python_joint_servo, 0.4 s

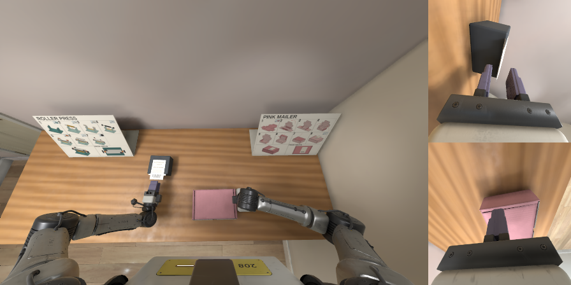R joints 12 38 -72 124 23 -91 -16, 210 -131 138, 0 0 -100, -100 -2 0, 0. L joints 19 50 -106 88 -74 -82 53, 291 328 81, 98 -3 -17, 17 -1 99, 30. Torso joints 684. Base. Head 0 69. Camera 216 0 907, 36 0 -93, 0 -100 0
right.servo_j([0.208, 0.664, -1.257, 2.162, 0.393, -1.580, -0.279])
right.gripper.move(0.000)
left.servo_j([0.330, 0.875, -1.846, 1.541, -1.286, -1.423, 0.926])
left.gripper.move(0.030)
torso.move(0.684)
base.move(0.000, 0.000, 0.000)
head.move(-0.002, 1.198)

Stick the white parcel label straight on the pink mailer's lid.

left.servo_j([0.364, 0.864, -1.821, 1.520, -1.263, -1.367, 0.926])
